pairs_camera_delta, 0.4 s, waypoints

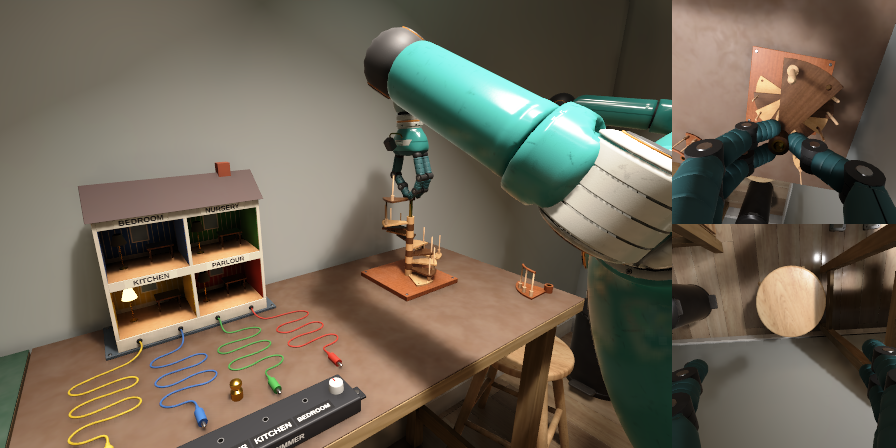R 624 -98 1082, 2 96 28, -84 17 -51, 126, tips 0 -75 146, 12 74 147, -12 74 147. L 175 -75 871, 6 97 25, -64 -16 75, 6, tips 0 11 145, 12 -11 146, -12 -14 146. Base. Camera 1183, -2 -96 -29

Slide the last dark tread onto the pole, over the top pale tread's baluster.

R: position x=+0 y=-1 z=+0 rotation rx=+0.3 ry=+0.0 rz=+0.0 | L: position x=+1 y=-5 z=-2 rotation rx=+0.1 ry=-5.6 rz=-2.0 grip=-6 thumb thumb_x=+0 thumb_y=-14 thumb_z=-7 index index_x=+0 index_y=+9 index_z=-4 middle middle_x=+0 middle_y=+14 middle_z=-6 | base forward=+0 left=+0 turn_left=+0.0
